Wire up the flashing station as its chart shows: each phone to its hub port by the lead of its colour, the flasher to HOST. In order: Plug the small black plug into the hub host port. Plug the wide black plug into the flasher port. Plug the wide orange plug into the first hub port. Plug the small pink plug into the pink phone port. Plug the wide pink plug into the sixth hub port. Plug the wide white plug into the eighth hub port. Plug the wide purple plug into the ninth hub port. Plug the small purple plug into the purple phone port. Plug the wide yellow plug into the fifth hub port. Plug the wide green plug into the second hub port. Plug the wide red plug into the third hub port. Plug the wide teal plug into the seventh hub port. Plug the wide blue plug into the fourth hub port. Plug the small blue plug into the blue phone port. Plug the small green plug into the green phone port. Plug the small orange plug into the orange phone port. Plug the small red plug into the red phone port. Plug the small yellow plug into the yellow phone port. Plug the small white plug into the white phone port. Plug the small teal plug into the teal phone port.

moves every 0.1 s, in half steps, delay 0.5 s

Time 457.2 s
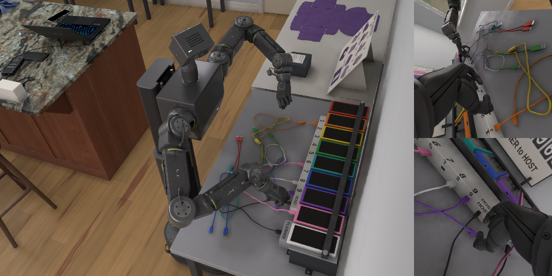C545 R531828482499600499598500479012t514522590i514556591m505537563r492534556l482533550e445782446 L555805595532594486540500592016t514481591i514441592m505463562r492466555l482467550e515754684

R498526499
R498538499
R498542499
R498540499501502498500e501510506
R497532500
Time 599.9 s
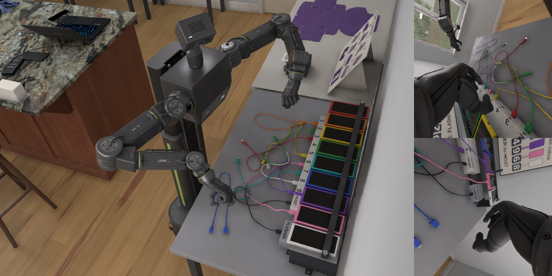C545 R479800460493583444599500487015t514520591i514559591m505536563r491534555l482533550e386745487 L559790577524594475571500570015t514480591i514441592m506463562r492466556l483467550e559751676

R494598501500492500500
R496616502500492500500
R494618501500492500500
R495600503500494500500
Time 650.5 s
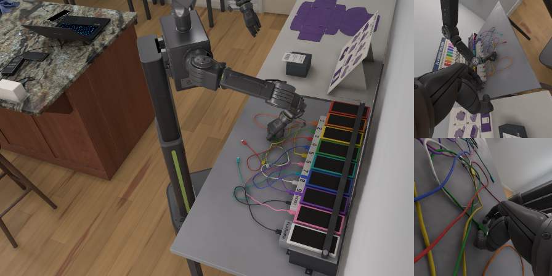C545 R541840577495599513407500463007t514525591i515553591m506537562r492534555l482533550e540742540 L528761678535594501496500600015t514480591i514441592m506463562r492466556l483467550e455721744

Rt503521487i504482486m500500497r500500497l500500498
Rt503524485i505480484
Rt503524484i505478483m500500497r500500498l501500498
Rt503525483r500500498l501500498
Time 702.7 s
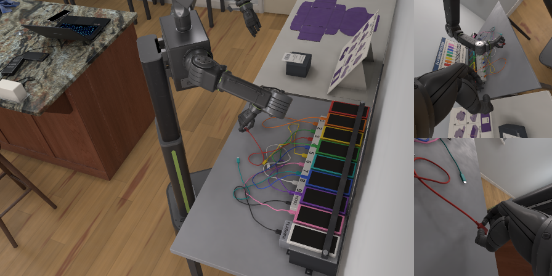C545 R510828591495599514406500465003t515528591i515549592m506539552r492535547l482535543e536746534 L528761678535594501496500600015t514480591i514441592m506463562r492466556l483467550e455721744

R610456558505590497500
R610456554505590497500
R612460542505590497500
R613468528505590497500e504474495
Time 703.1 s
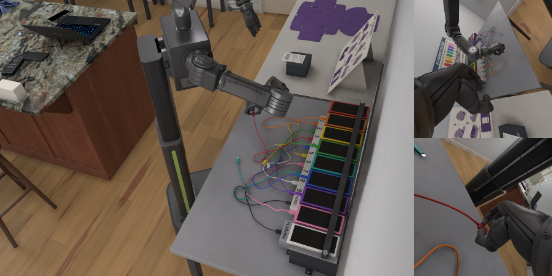C545 R522821607503599517401500517002t515528591i515549592m506538552r491536547l482535543e536744534 L528761678535594501496500600015t514480591i514441592m506463562r492466556l483467550e455721744

R610478505504586495500
R605486486504582495500
R599496468502576494500
R595500457502572494500
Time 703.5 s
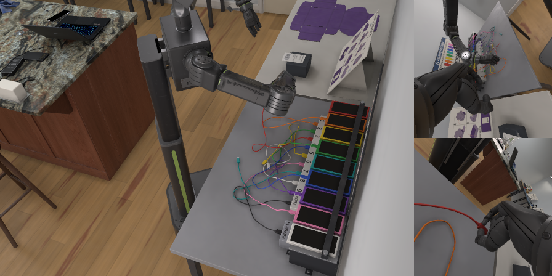C545 R541814617512598514423500563002t515528591i515549592m506538552r492536547l482535543e537741533 L529761678535594501496500600015t514480591i514441592m506463562r492466556l483467550e455721744

R591504452502570494500e497476488
R590504451501568496500
R583504453501560496500
R577506457501552496500
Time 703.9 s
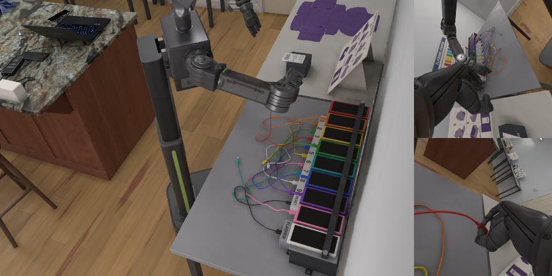C545 R559811618519598508461500592002t515528591i515549592m506538552r492536547l482535543e537737531 L528761678535594501496500600015t514480591i514441592m506463562r492466556l483467550e455721744

R571508459500540497500
R565510462500530497500
R561510464498520496500
R556510468
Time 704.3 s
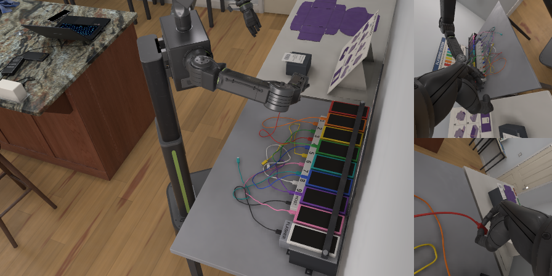C545 R575811611523597500500500600002t515528591i515549592m506538552r492536547l482535543e536733529 L528761678535594501496500600015t514480591i514441592m506463562r492466556l483467550e455721744

R551510471
R543508475
R528506481
R513502490500500500500
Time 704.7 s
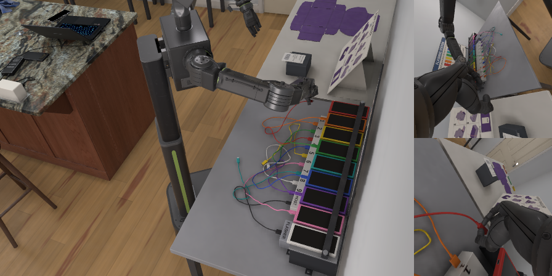C545 R587813604523597495522500597002t515528591i515549592m506538552r492536547l482535543e536734529 L528761678535594501496500600015t514480591i514441592m506463562r492466556l483467550e455721744

hold
Rt502521486i505480484r500500499
Rt501517490i504483488m500501499r500501498l500501499
Rt500512493i503487491
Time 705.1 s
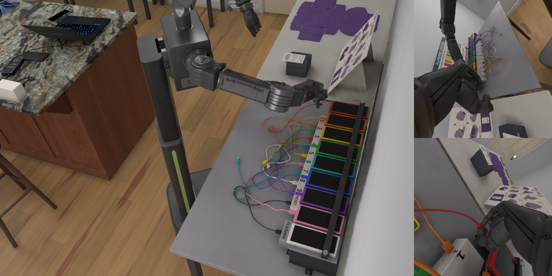C545 R595814600524597494525500597002t515528591i515549592m506538552r492536547l482535543e537737531 L529761678535594501496500600015t514480591i514441592m506463562r492466556l483467550e455721744

Ri503488492r500501500
Rm500500501r500500501l500499500
hold
hold
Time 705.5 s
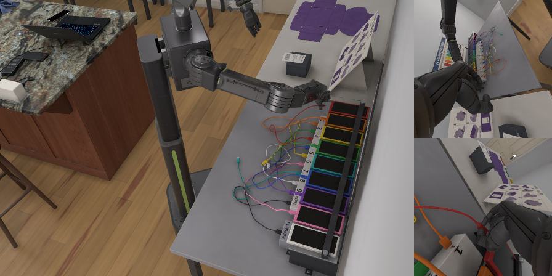C545 R596815599524597494525500597002t515528591i515549592m506538552r492536547l482535543e537737531 L528761678535594501496500600015t514480591i514441592m506463562r492466556l483467550e455721744

R500498497
R502498497
R504500495
R504500498
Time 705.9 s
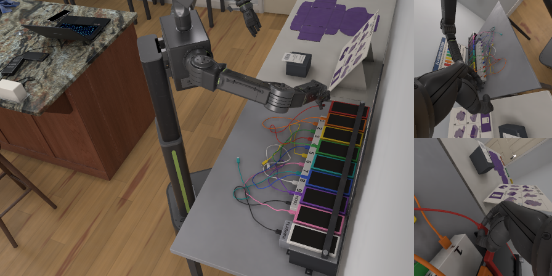C545 R596815599524597494525500597003t513528590i515549592m506539552r492537546l481536542e537737531 L528761678535594501496500600015t514480591i514441592m506463562r492466556l483467550e455721744

R502498497
Rt502511494l501500501
R498498499
hold
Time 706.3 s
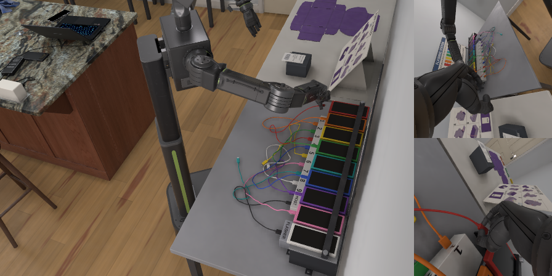C545 R597815599524597494525500597003t513528590i515549592m506538552r492537547l481535542e537737531 L528761678535594501496500600015t514480591i514441592m506463562r492466556l483467550e455721744

hold
R502500497500500503500
R508498493499502504500
R513498490498502509500
